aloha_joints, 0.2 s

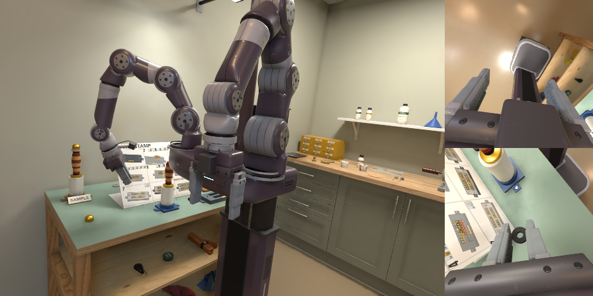R joints 40 28 34 107 -22 38 9, 200 -377 1013, -46 9 -88, 44 89 -14, 26. L joints 11 -12 30 130 0 33 0, 275 232 1147, -1 0 -100, 20 -98 0, 94. Torso joints 862. Base. Camera 627 600 1363, -69 -70 -18, -72 68 10
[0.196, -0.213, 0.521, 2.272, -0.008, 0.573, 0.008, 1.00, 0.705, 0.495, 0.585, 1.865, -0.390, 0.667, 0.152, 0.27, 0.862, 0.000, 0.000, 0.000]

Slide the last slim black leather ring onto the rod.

[0.197, -0.214, 0.521, 2.273, -0.007, 0.573, 0.006, 1.00, 0.713, 0.374, 0.551, 1.902, -0.527, 0.709, 0.165, 0.00, 0.862, 0.000, 0.000, 0.000]
